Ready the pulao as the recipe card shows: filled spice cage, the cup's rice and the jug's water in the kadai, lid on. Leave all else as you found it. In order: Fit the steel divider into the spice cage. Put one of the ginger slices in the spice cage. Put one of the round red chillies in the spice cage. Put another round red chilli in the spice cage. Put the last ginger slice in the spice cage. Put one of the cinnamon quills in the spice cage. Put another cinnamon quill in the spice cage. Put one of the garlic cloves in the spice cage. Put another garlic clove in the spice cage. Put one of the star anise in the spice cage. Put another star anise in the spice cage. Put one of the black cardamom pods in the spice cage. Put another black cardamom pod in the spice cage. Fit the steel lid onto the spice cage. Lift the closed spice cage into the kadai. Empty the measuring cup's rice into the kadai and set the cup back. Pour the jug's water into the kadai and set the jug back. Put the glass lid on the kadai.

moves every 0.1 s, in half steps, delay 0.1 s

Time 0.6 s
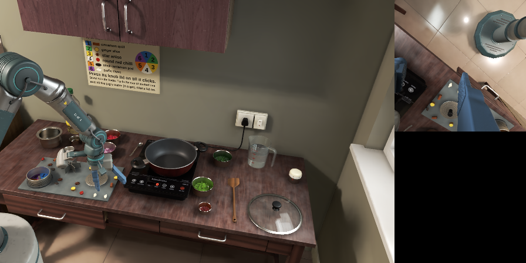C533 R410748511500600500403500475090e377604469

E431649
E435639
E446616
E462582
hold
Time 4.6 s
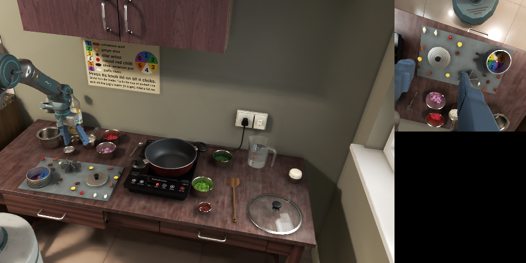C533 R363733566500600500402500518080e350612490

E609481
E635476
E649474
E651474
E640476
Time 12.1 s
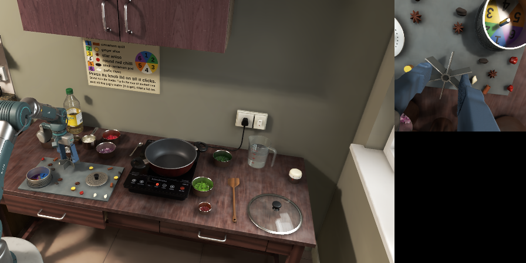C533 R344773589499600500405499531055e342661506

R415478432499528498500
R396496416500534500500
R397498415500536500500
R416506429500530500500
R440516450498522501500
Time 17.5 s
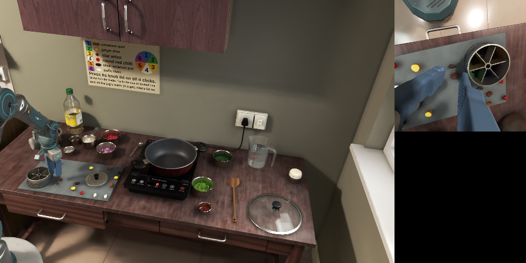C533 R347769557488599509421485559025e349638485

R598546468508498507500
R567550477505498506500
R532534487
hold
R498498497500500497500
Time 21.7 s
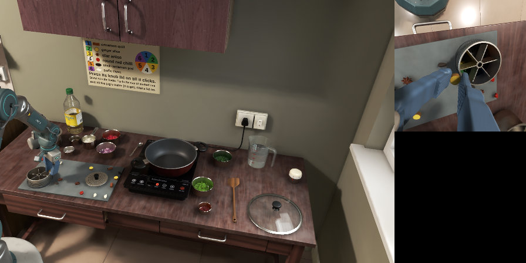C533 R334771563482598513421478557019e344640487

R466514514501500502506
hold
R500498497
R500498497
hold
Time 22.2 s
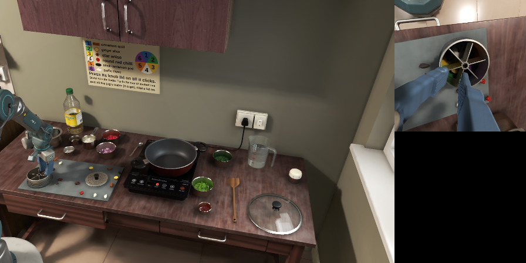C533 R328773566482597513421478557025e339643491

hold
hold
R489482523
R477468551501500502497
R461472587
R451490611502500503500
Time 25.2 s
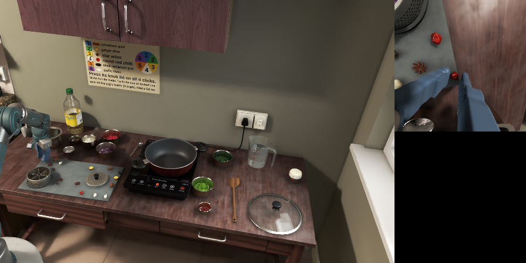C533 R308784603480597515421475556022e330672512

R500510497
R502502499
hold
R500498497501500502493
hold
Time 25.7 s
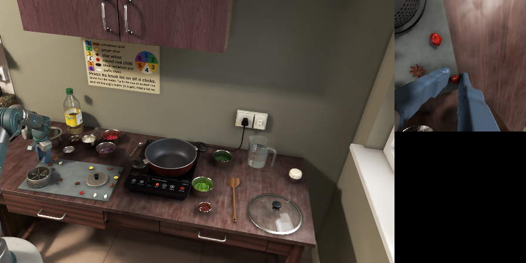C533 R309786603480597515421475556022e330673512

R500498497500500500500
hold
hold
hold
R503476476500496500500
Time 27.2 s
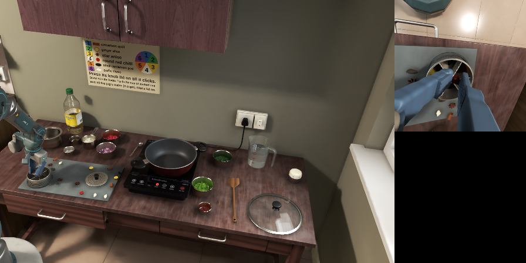C533 R319772557476597510410474535016e336639487

hold
hold
hold
R499498496
hold
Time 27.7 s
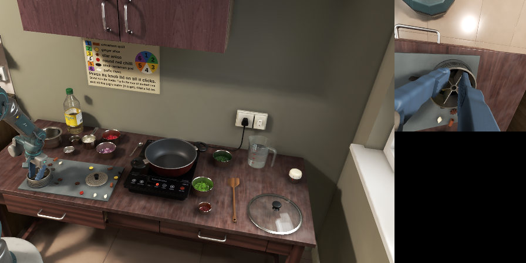C533 R320773554476597509410474534022e337639486

hold
hold
R496482517500494500500
R489470538500490500500
R479474571499482498500
R470490592499478498500
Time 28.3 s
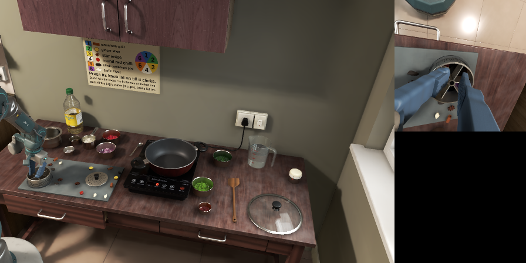C533 R318770559476597508408474530022e336641489

R467516606500474500500
R470534604502476501500
R476546582502480502500
R482542555502486500500
R491526525
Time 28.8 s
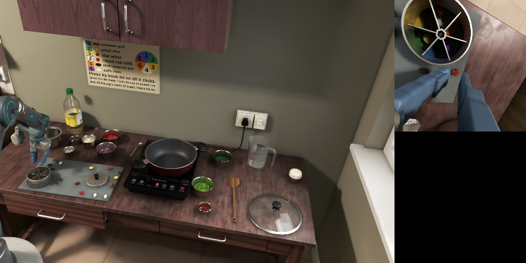C533 R311776583475597503404475512022e333657503

R497508506
hold
hold
R500498498500490500500
R500498496500480500500
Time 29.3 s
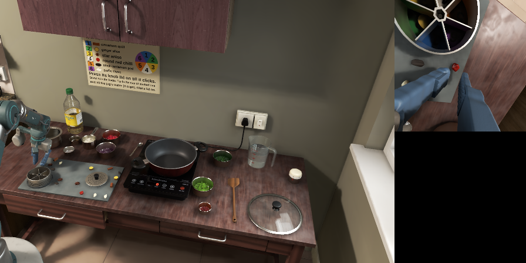C533 R310779586475597502404475509022e332662507

R502498494500476500500
R502498492500478500500
R500498494500486500500
hold
R498496498
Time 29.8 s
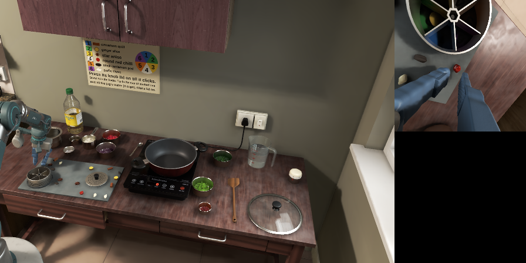C533 R310779585475597498403475493022e333664508

hold
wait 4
R495508486
R492520473
R492526475
R497524490
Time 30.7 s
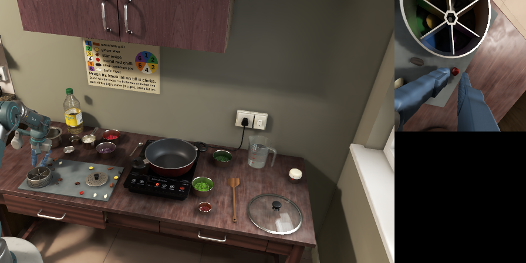C533 R309782582475597498403475493022e332663507

R500518498
R502512498
hold
hold
R500500498500498500493
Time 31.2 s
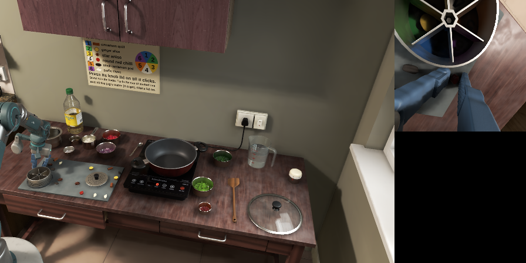C533 R309786582475597498403475493022e332664508

hold
hold
hold
hold
hold
R500478498
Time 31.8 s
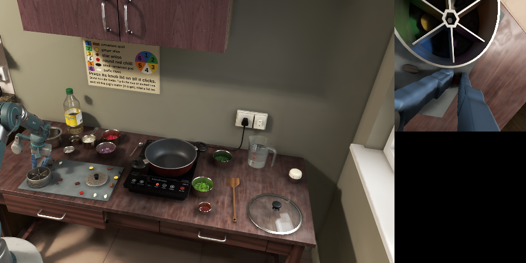C533 R309786582475597498404475492016e332665508

R500456496
R503428490
R506420478
R517438447
R529468418
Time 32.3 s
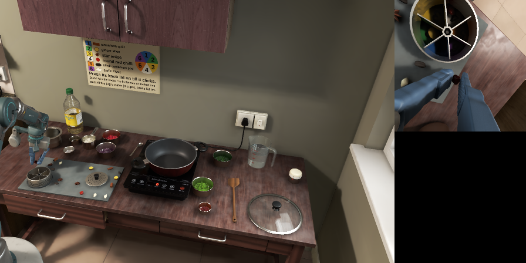C533 R310773579475597498404475492016e333657503

R537490397
R537498395
R530510412
R521518440500500500506
R509514469
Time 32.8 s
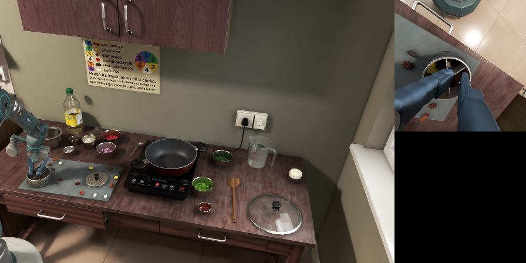C533 R319772556475597499404475492016e337642490

R503504488498500500500
hold
hold
hold
R519482510
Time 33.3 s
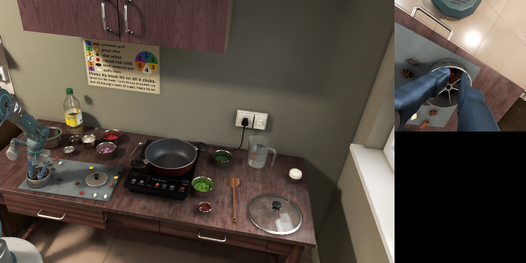C533 R320773554475597498404475492022e338642489

R544470526500500500503
R576472549
R597488562500500498500
R609498569
R610498570
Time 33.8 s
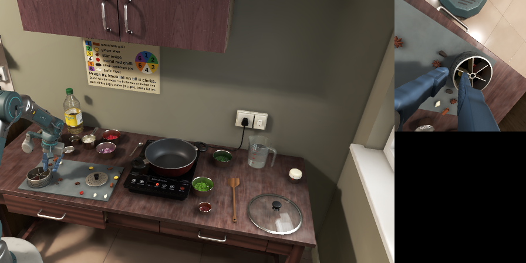C533 R339769566475597498403475492025e347647494

R610498570500500498500
R610500570500500496500
R608512570
R605528565
R586544552
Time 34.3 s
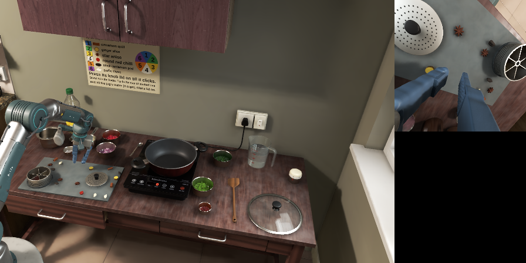C533 R367772585476597497403476492025e361664505

R559548537
R526532518502500496500
R508512505
hold
R498496498
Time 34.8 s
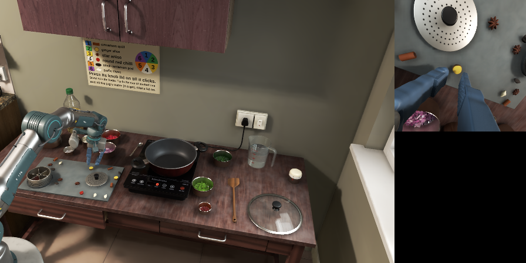C533 R375779590477597498403477492025e366674509

hold
hold
R498496500
R496496500
hold
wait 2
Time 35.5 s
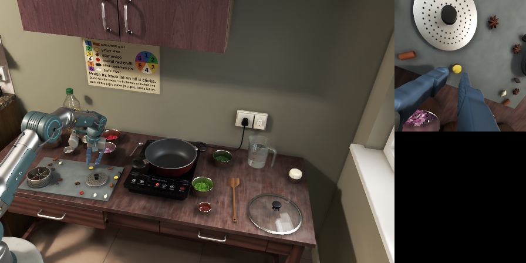C533 R375779590478597498403478492025e365674510

R495506488
R490516477
R490522479
R495522488
R499520494
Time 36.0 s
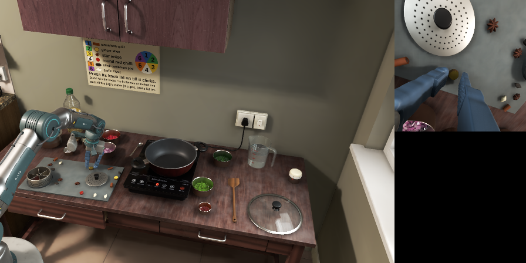C533 R374784587478597498403478492025e365673509

R498514496
R498506498
hold
R498498498500502500491
hold
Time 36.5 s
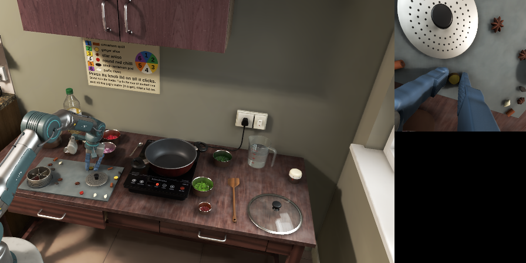C533 R374786587478597498403478492023e365674510

hold
hold
hold
R498498498502498500496
hold
R498498498500500500500
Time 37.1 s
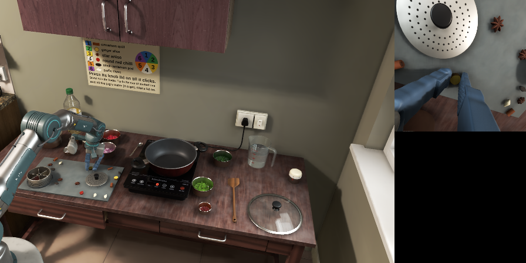C533 R374786587478597499403478492019e365674510

hold
hold
R479476488500498500500
R454450476500494500500
R421424461502488500500
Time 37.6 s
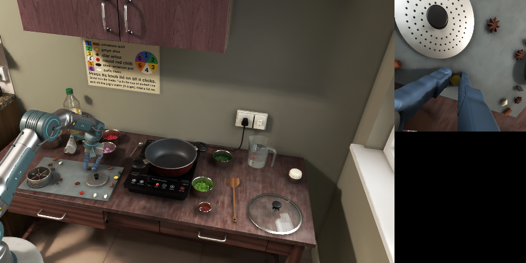C533 R371784586477597498403477491019e365673509

R399420448500484500500
R384442443500482500500
R382472441498482500500
R383494441498482502500
R389500445498482502500
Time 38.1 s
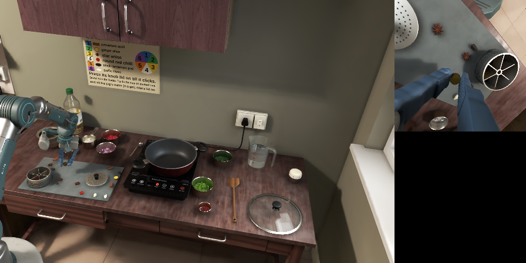C533 R342771571479598495405478476019e347651498

R409508454500486502500
R437516467499490502510
R468514482499494502506
hold
hold
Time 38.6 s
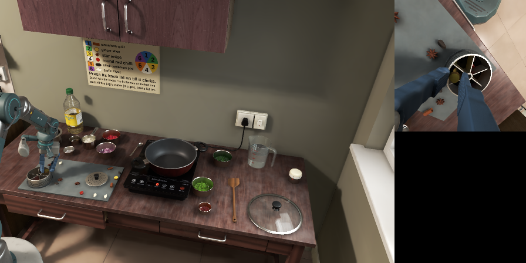C533 R328773564479597493408478469025e341649496

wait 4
R499498497
hold
hold
R520484505
R542470512501496498504
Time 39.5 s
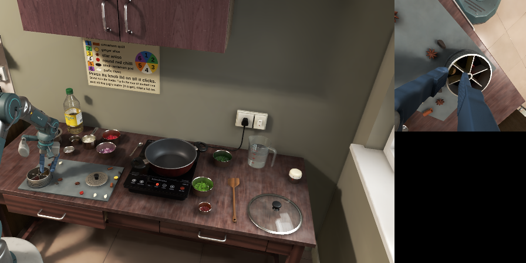C533 R328773564478597493408477469025e341649497

R576472524501492498500
R599486533501490496500
R614498538501490496500
R616498539501488496500
R616498539502488496500
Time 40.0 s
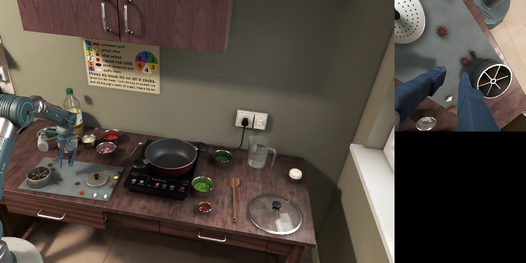C533 R350770573481598492410479462029e350652499

R615496538502488495500
R613498537503488495500
R613500538503488495500
R613516539502488496500
R608530537502490496500
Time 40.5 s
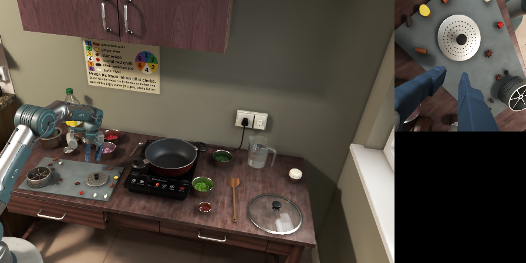C533 R380770583484598491414482452029e364665505

R586544527502492497500
R559544519502494497500
R528528508
hold
R498496499
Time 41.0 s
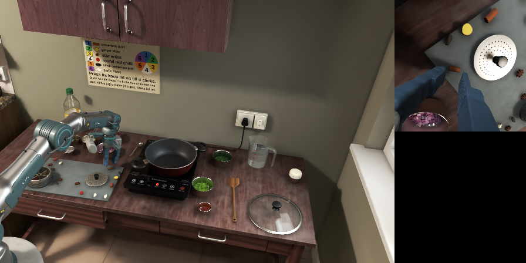C533 R397779589486599491417483447029e374684511

hold
R499500497
R500506488501498498500
R503516481503496499500
R503520481
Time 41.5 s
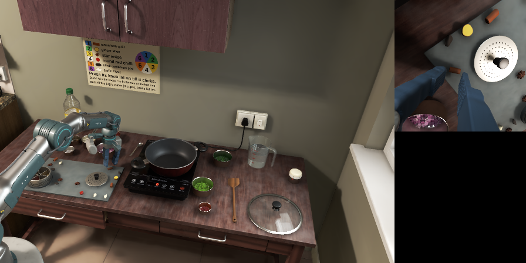C533 R397781588487599491417484446029e374683511

R503522488500498500500
R499520494
R497514498
R497504498
hold
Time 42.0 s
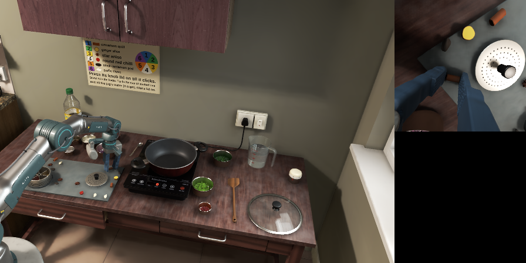C533 R398786586487599491418484445029e374683510

R499498497500500500491
hold
hold
hold
R498496496500500500495
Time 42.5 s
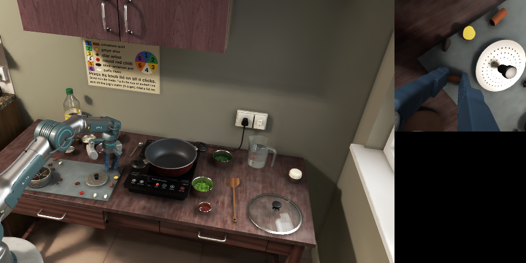C533 R398786586487599491418484445023e374684511

hold
hold
hold
R476474493500498500500
R448448487500496500500
R413422479501492498500
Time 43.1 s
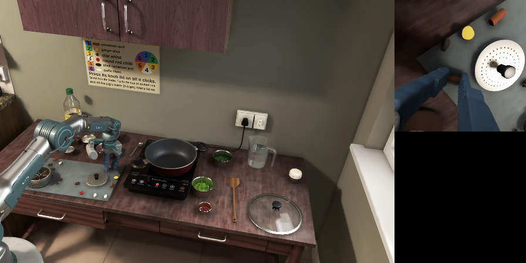C533 R395783586487599491418484444023e372678509

R388420471500490500500
R376444468500488500500
R372476467499488502500
R373496467499488502500
R372496468499488502500
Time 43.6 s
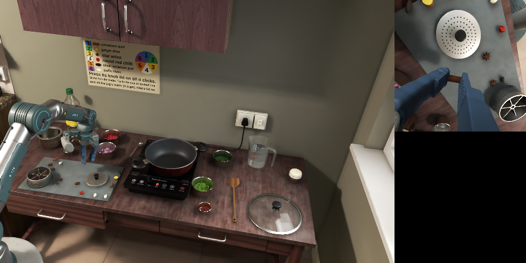C533 R366771579488599490424485437023e355659503

R373496468499488502500
R372496469500488503500
R373498469501488501500
R378498468500488500500
R400508473499490501500
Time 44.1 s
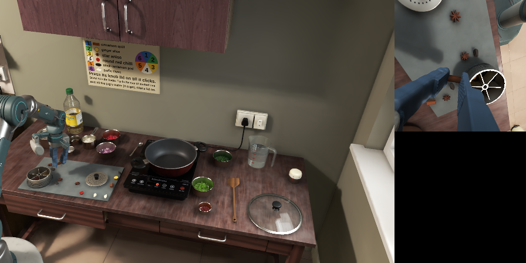C533 R337771572489599489430485430023e342653500

R430516481499494501510
R465514491500496503507
R489504497
R500498497
hold
